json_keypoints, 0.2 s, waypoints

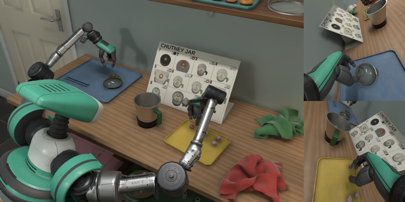R 657 -232 106, 1 0 -100, 42 91 1, 29, tips 14 25 125, 23 69 126, 6 68 125, -10 40 66, -21 39 59. L 630 368 131, -2 0 -100, -59 80 1, 16, tips 15 -25 124, 15 -68 125, 6 -44 74, -10 -40 66, -21 -39 60. Base. Camera -91 -828 878, 53 62 -58, 76 -65 0
{"right": {"points": [656.1, -232.8, 226.1, 646.6, -254.4, 105.9, 667.0, -210.2, 106.2], "thumb": [14.3, 25.0, 124.9], "index": [23.3, 69.2, 125.7], "middle": [6.2, 68.4, 125.4], "ring": [-9.7, 40.0, 66.0], "little": [-21.4, 38.9, 59.5]}, "left": {"points": [631.6, 367.3, 250.5, 618.9, 382.0, 130.7, 640.2, 353.2, 130.3], "thumb": [14.5, -25.1, 123.9], "index": [15.0, -68.1, 125.1], "middle": [6.1, -43.9, 74.1], "ring": [-9.8, -40.2, 66.1], "little": [-21.3, -39.2, 59.8]}, "base": [0.0, 0.0, 0.000]}

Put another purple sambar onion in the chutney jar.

{"right": {"points": [677.5, -287.3, 206.5, 668.4, -309.3, 86.4, 687.5, -264.8, 86.5], "thumb": [14.4, 24.9, 124.9], "index": [23.3, 69.3, 125.7], "ring": [-9.8, 39.9, 65.8], "little": [-21.2, 38.9, 59.5]}, "left": {"points": [631.6, 367.3, 250.6, 618.9, 382.0, 130.8, 640.1, 353.3, 130.3], "thumb": [14.6, -25.2, 123.9], "index": [14.7, -68.3, 125.1], "middle": [6.0, -43.9, 74.2], "ring": [-9.8, -40.2, 66.2], "little": [-21.1, -39.3, 59.9]}, "base": [0.0, -0.1, 0.000]}
